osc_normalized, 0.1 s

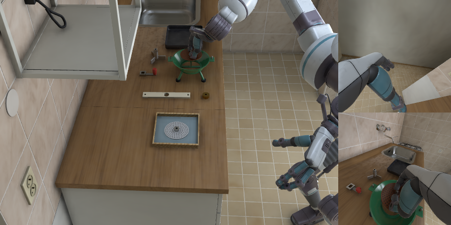R 542 -578 109, 33 -12 -94, -34 -94 0, 6, tips 24 38 133, 27 74 136, 9 55 79. L 622 198 219, 67 -46 -59, -45 -88 17, 119, tips 21 14 152, 30 -130 154, 6 -130 154. Base. Camera 1248 832 1216, -28 -67 -68, -91 41 -3

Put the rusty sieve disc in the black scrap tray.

[-0.005, -0.014, 0.080, 0.000, 0.000, 0.000, 1.00, 0.000, 0.000, 0.000, 0.000, 0.000, 0.000, 0.000, 0.000, 0.000, 0.000, 0.000, 0.000, 0.000, 0.000, 0.000, -1.00, 0.000, 0.000, 0.000, 0.000, 0.000, 0.000, 0.000, 0.000, 0.000, 0.000, 0.000, 0.000]
